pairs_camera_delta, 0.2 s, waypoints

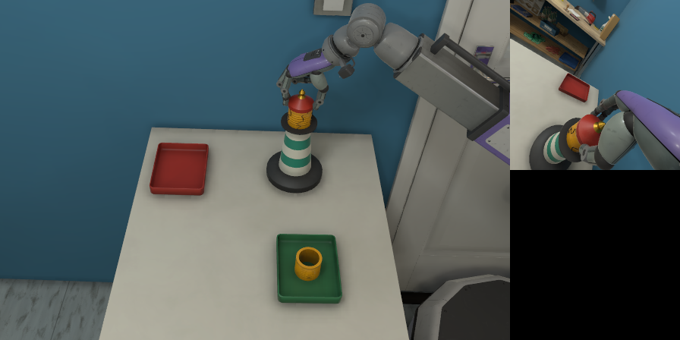R 102 -152 1191, -1 70 71, -95 -22 21, 49, tips 15 15 122, 23 80 123, 6 80 123, -8 30 73, -17 31 63. Camera 970, 2 -70 -71

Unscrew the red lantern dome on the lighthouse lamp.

position x=-1 y=+0 z=+0 rotation rx=+0.2 ry=-23.4 rz=-23.3 grip=-14 thumb thumb_x=+1 thumb_y=+19 thumb_z=-4 index index_x=+0 index_y=-9 index_z=+0 middle middle_x=+0 middle_y=-12 middle_z=-2 ring ring_x=+0 ring_y=-1 ring_z=-4 little little_x=+1 little_y=+0 little_z=-4
